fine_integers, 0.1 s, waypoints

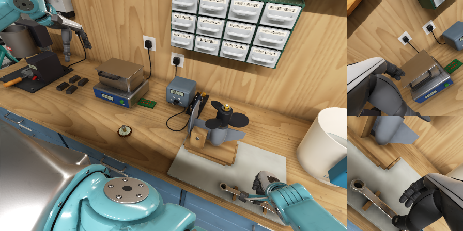R 321 -520 66, 0 0 -100, 99 -13 0, 29, tips 15 25 124, 21 69 126, 4 69 125. L 521 200 341, 0 0 -100, -100 0 0, 96, tips 15 12 123, 21 -106 124, 4 -106 125. Base. Camera 1 -316 643, 70 19 -69, 29 -96 4
32144,-52002,6635,-23580,-20724,-50,2934,1532,2479,12449,2138,6907,12552,448,6918,12526,52113,19981,34109,22215,-22209,-5,9600,1521,1197,12310,2118,-10566,12424,411,-10620,12530,0,0,0

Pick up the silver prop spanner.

32049,-52019,4414,-23583,-20722,-44,2970,1541,2382,12452,2135,6912,12555,445,6909,12530,52089,19983,34126,22216,-22208,-13,9600,1521,1197,12310,2118,-10566,12424,411,-10620,12530,25,36,0
